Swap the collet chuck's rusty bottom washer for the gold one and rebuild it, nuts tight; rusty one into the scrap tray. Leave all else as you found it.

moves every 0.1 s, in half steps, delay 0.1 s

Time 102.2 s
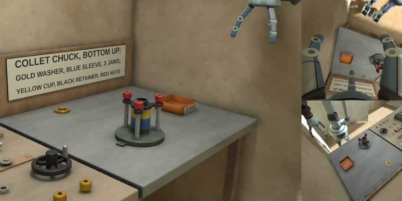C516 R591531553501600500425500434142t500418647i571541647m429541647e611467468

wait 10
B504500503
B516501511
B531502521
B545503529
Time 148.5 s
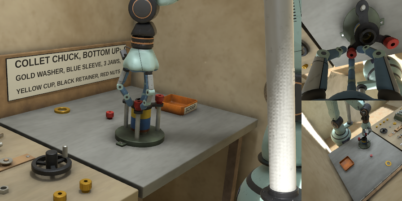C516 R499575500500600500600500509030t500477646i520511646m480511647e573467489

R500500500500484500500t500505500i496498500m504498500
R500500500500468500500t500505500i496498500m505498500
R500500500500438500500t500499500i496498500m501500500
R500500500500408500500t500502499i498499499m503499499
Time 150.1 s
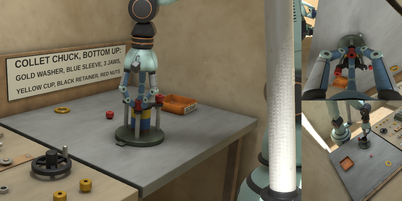C516 R499575500500600500410500543019t500483646i515509646m484509646e572467489

R499500502500392500500
R500498500500392500500
R500498500500392500500i488492493m512492493
R500500500500392500500
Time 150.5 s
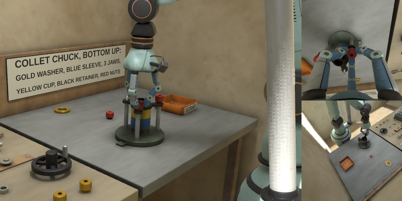C516 R499575500500600500404500473019t500483646i515509646m485509646e572467489

R500498500500390500500
R499498502500392500500
R499498502501392503500
R500498500501392503500
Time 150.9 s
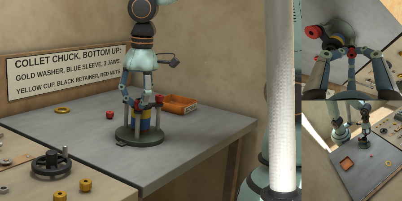C516 R499575500500600500463500407019t500483646i515509646m485508646e573467489

R500498500500392500500
R500498500500392500500
R500498500500392500500
R500498500500394500500
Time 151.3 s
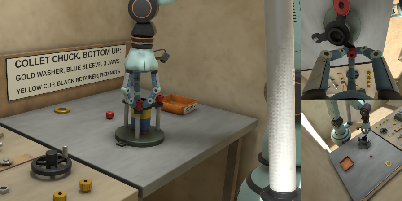C516 R499575500500600500533500406019t500483646i515509646m484508646e573467489

R500498500500392500500
R500498500500398500500
R500498500502436501500
R500498500499478502500
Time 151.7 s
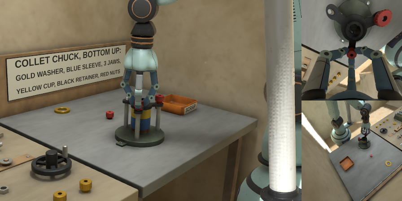C516 R499575500501600500590500457019t500483646i515509646m484508646e572467489

Rt500509496i490492495m511494495
R500500500500500500500t500508496i491493495m509495495
Ri492493496m509495496
Rt500508497
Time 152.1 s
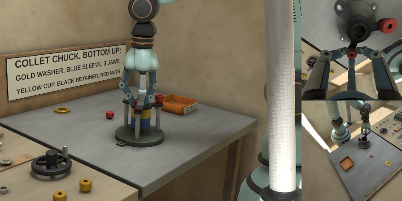C516 R499575500500600500594500466020t500482646i515509646m484509646e573467489

Rt500506498i494495497m506496497
R500498500500504500500t500502499i498498499m502499499
R500500500500514500500t500499500i501501500m499501500
R500500500500550500500t500497500i503502500m497502500
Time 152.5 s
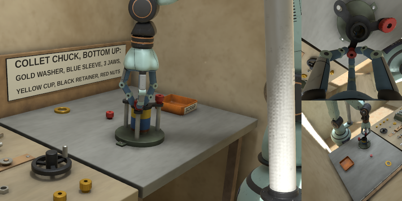C516 R499575500500600500593500464021t500482647i516509646m484509647e573467489

R500500500500588500500t500496500i503502500m497501500
R500500500500606500500
R500500500498610499500
R500500500498610499500i501501500m499501500
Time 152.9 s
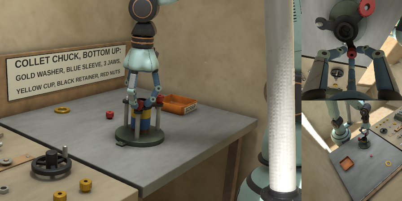C516 R499575500500600500542500409028t500478647i519511647m481511647e573467489

R500500500500610500500
R500500500500610500500
R500500500500608500500t500499500
R500500500498610499500
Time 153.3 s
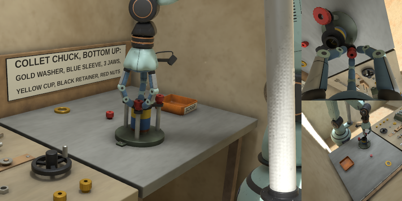C516 R499575500499600500463500407030t500477647i520511647m480511647e573467489

R500500500498610499500
R500500500500610500500
R500500500500610500500
R500500500498612499500
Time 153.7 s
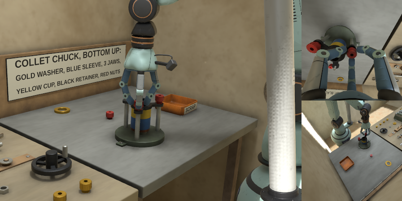C516 R499575500499600500406500465030t500477647i520511647m480511647e573467489

R500500500498610499500
R500500500500610500500
R500500500500610500500
R500500500500610500500
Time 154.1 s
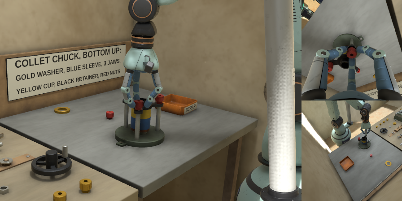C516 R499575500500600500411500546030t500477647i520511647m480511647e573467489

R500500500498610499500
R500500500498610499500
R500500500500610500500
R500500500500610500500
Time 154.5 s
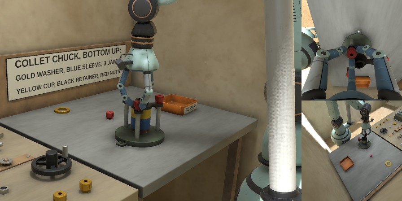C516 R499575500500600500474500597030t500477647i520511647m480511647e573467489

R500500500500610500500
R500500500500610500500
R500500500500610500500
R500500500500608500500
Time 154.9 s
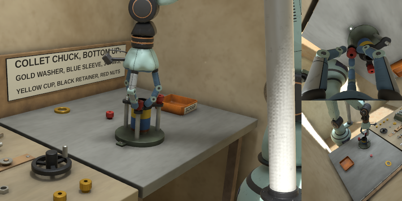C516 R499575500500600500553500585030t500477647i520511647m480511647e573467489

R500500500500610500500
R500500500498610499500
R500500500498604499500
R500500500500564500500
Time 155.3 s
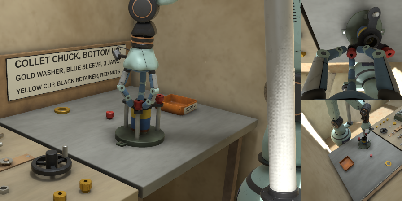C516 R499575500500600500596500528030t500477647i520511647m480511647e573467489

R500500500500522500500
hold
hold
R500500500500498500500t500505500i496498500m504497500
